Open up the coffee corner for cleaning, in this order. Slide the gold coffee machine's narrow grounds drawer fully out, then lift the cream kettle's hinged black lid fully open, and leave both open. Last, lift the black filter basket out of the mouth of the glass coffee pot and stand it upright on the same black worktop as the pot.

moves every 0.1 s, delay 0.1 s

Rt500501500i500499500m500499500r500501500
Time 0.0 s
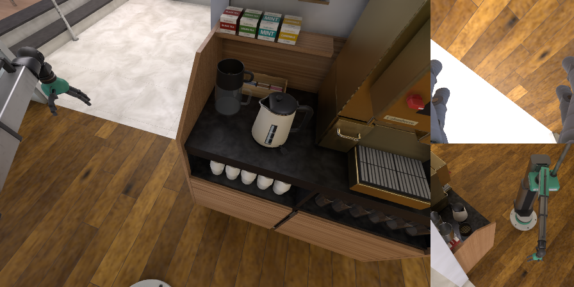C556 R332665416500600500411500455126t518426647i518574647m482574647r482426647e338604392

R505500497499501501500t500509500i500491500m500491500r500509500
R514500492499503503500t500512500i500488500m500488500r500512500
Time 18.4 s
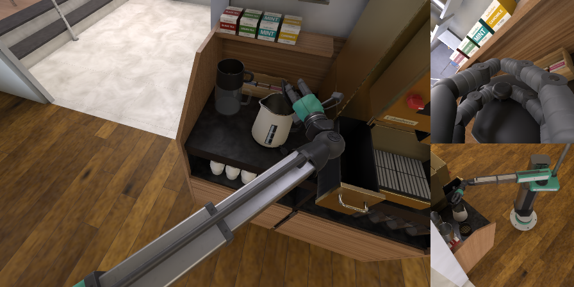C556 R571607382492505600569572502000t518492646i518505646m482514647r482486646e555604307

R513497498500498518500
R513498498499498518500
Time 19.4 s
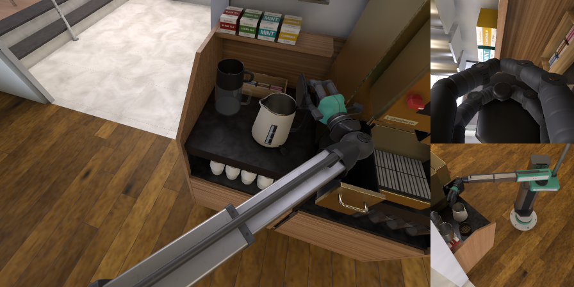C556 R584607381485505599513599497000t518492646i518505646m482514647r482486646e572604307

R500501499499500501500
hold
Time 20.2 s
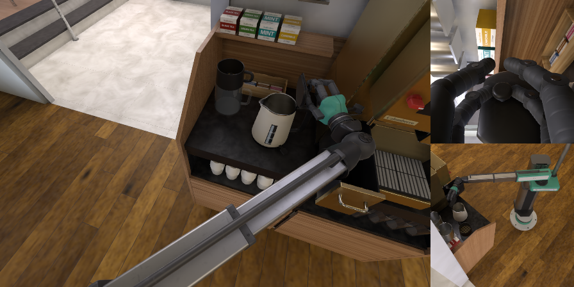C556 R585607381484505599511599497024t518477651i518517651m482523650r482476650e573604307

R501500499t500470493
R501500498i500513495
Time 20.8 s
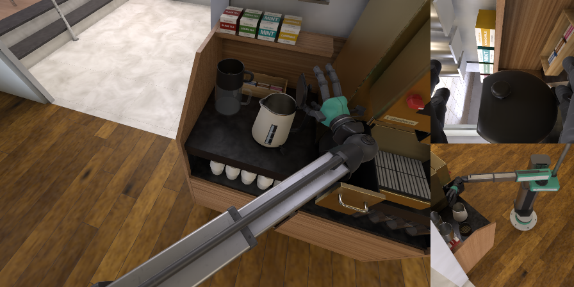C556 R585607379484505599511599496126t518425647i518574647m482573647r482426647e574604305

R501502464499509497500
R498504463498513495500
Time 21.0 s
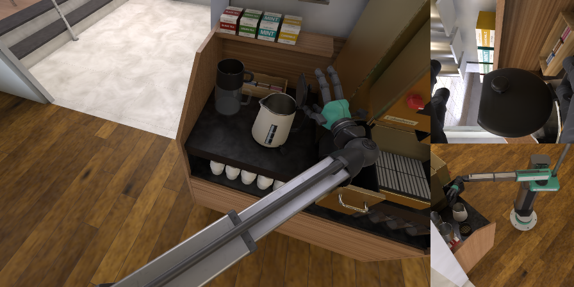C556 R586607374488506599512599496126t518425646i518574647m482574647r482426647e572604301

R493505472497515492500
R489504479497515491500
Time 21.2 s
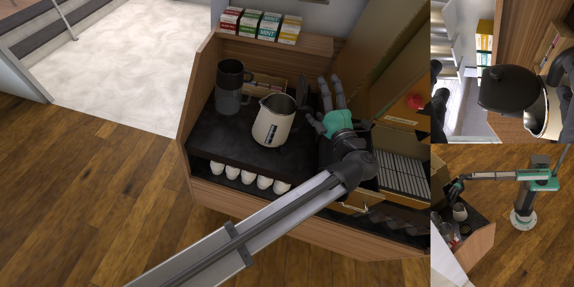C556 R586608366497507600515599494126t518426647i518574647m482574647r482426647e566604292

R486502484498515490500
R481501490498515488500
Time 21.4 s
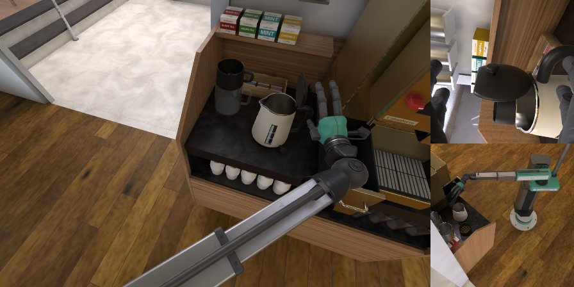C556 R584609361509509599521597490126t518426647i518574646m482574647r482426647e557604288

R475499496497513487500
R469497501498511486500
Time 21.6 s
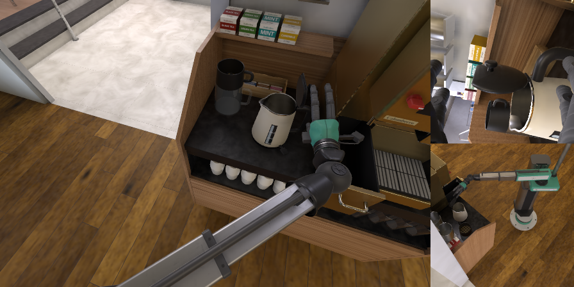C556 R581609358521509597529595485126t518426647i518574646m482574647r482426647e546604286

R464494507498510485500
R459493514498508484500
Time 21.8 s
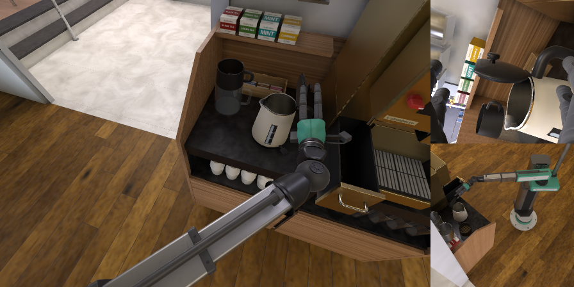C556 R574608358530508595537591481126t518426647i518574646m482574647r482426647e534604286

R456492520497507483500
R456492525497506483500
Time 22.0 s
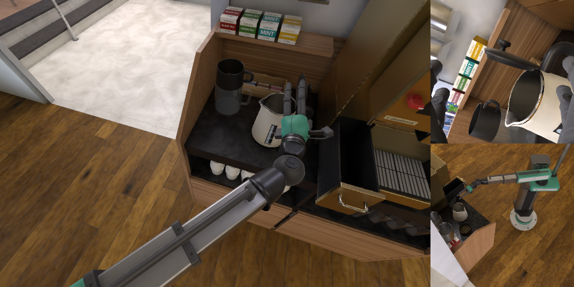C556 R565607361537505593547585476126t518426647i518574646m482574647r482426647e522604289

R456493529496505483500
R458494532495505484500
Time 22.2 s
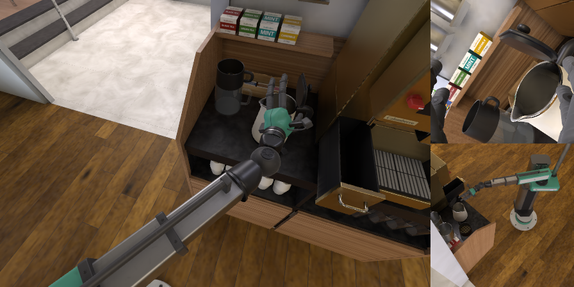C556 R555605366542502591556578472126t518426647i518574646m482574647r482426647e510604294

R460496534494505484500
R463497536493505484500
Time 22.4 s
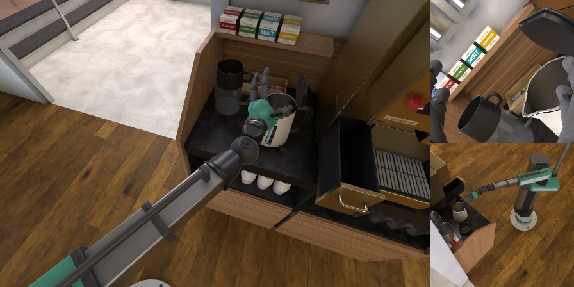C556 R546604373546500589564569467126t518426647i518574646m482574647r482426647e500604301

R466499537492505485500
R469501538490505486500
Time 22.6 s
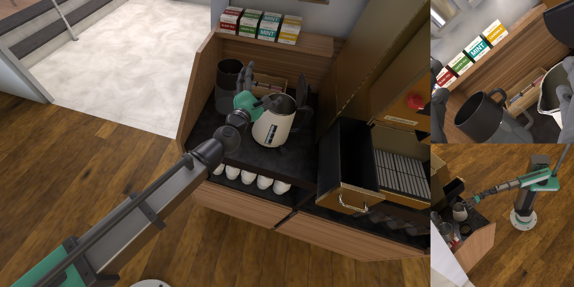C556 R538603381550499587571558460126t518426647i518574646m482574647r482426647e491604308

R472502538490506486500
R475504537489506487500
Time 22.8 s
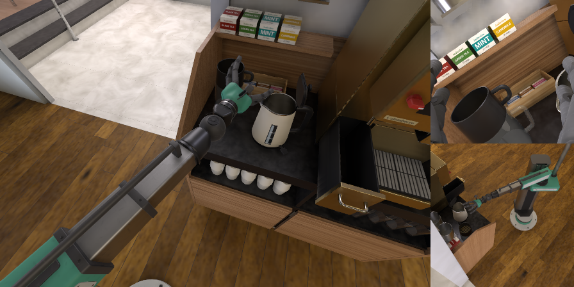C556 R531603389553499585575547454126t518426647i518574646m482574647r482426647e483604317

R477505536488506488500
R479507535487506489500
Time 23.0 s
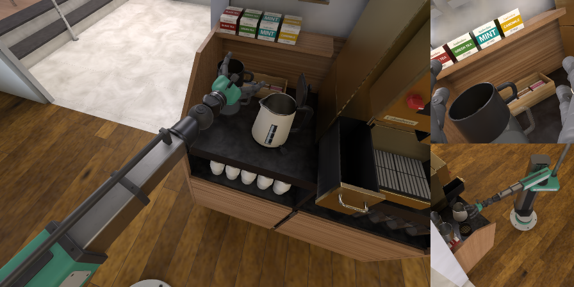C556 R525604397557500582577535446126t518426647i518574646m482574647r482426647e476604326

R481507534486507490500
R483507531487507491500
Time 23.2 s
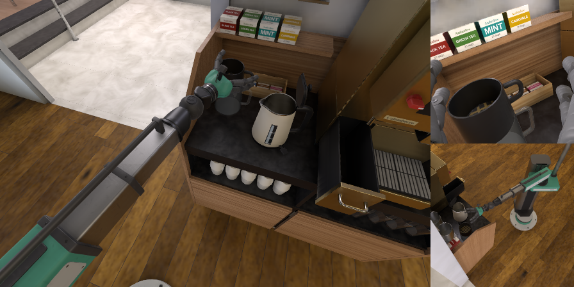C556 R520606405561503579577523440126t518426647i518574646m482574647r482426647e470604334

R485507527488506492500
R490506519491504494500
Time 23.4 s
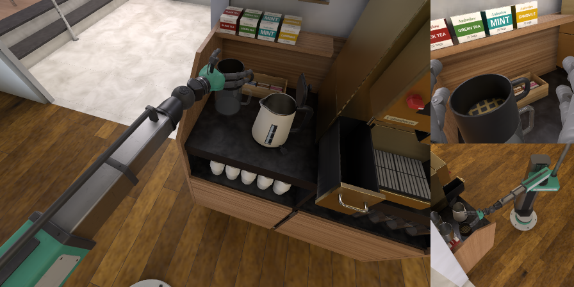C556 R516607412566506575574511434126t518426647i518574646m482574647r482426647e465603343

R494504511495502497500
R497502504498501499500
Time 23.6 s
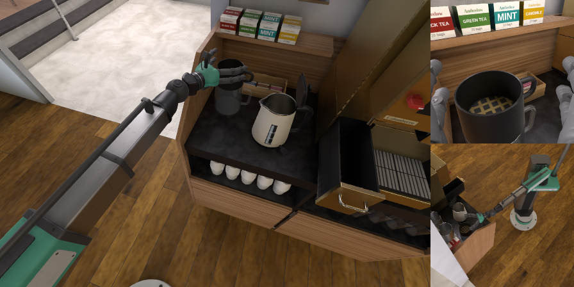C556 R514609416569508572572502431126t518426647i518574646m482574647r482426647e461603349

hold
hold
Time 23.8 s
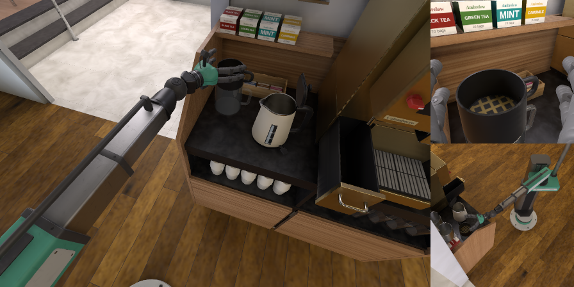C556 R513609417570509571571500430126t518426647i518574646m482574647r482426647e460603351

hold
hold
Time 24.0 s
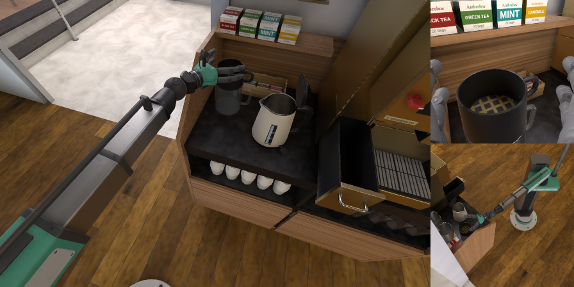C556 R513609417570509571571500430126t518426647i518574646m482574647r482426647e460603351

R502504506499499501500
R504509512497499503500
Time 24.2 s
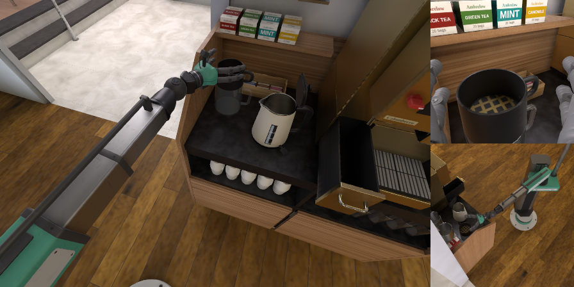C556 R513609417569510571572500430126t518426647i518574646m482574647r482426647e460603351

R505515517495500505500
R505518519494500506500
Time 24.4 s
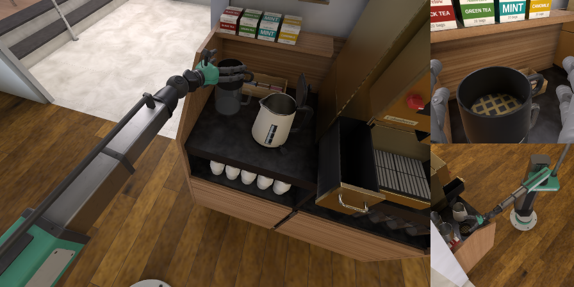C556 R514612421569514571572500431126t518426647i518574646m482574647r482426647e461603353

R505520516493499507500
R504521510493499507500
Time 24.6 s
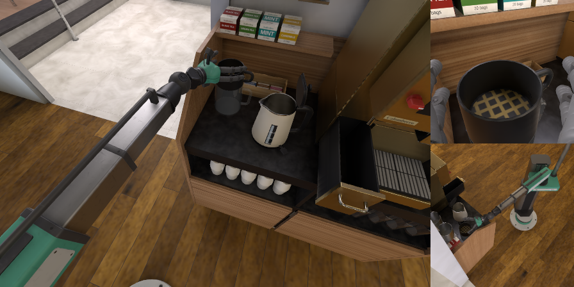C556 R515616425568521571572500431126t518426647i518574646m482574647r482426647e463603358

R503520505493500507500
R502520504493500507500
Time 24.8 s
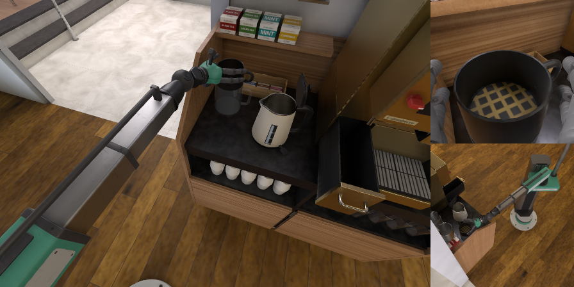C556 R516621427566528570572500431126t518426647i518574646m482574647r482426647e465603361

R502517503494500506500
R502512501496500504500
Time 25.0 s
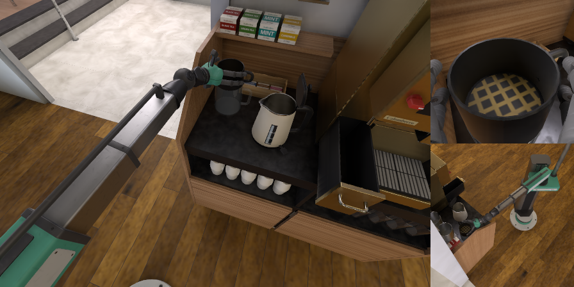C556 R516625427565535568572500431126t518426647i518574646m482574647r482426647e466603363

R501507500498500502500
hold
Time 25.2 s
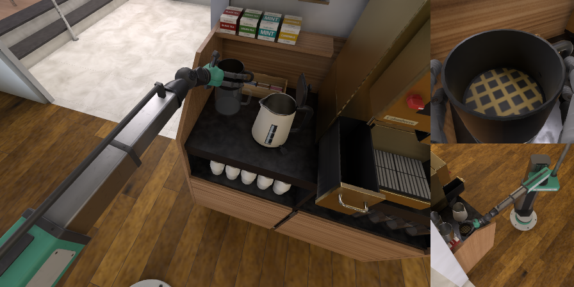C556 R517627428564538567572500431126t518426647i518574646m482574647r482426647e467603364

hold
hold
